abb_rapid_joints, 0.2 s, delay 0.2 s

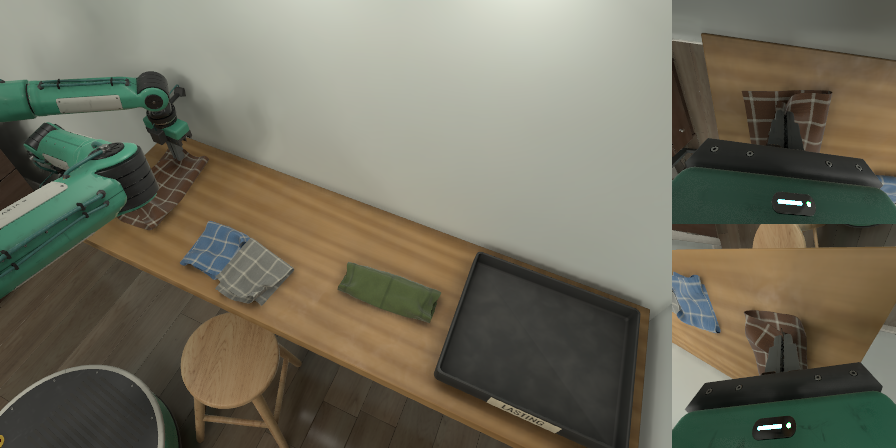R joints 80 -1 -110 83 -110 96 68, 543 29 39, 19 -44 -88, -32 82 -48, 2. L joints 70 5 -78 46 68 -82 45, 745 44 33, 1 -1 -100, 8 -100 1, 2. Torso joints 733. Base. Camera 234 -809 927, 50 33 -80, 55 -83 0
T_ROB_R: MoveAbsJ [79.9,-1.2,-109.9,82.8,-110.3,95.7,67.6], vmax, fine, tool0;
T_ROB_R: g_MoveTo 2.1;
T_ROB_L: MoveAbsJ [69.6,5.3,-78.1,46.2,68.4,-82.1,44.7], vmax, fine, tool0;
T_ROB_L: g_MoveTo 2.5;
Set_torso [733.4];
Set_base [0.0,0.0,0.0];

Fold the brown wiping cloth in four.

T_ROB_R: MoveAbsJ [78.8,-2.6,-110.7,81.0,-109.4,95.5,63.0], vmax, fine, tool0;
T_ROB_R: g_MoveTo 4.7;
T_ROB_L: MoveAbsJ [68.5,6.8,-78.3,48.5,67.9,-81.7,45.4], vmax, fine, tool0;
T_ROB_L: g_MoveTo 0.0;
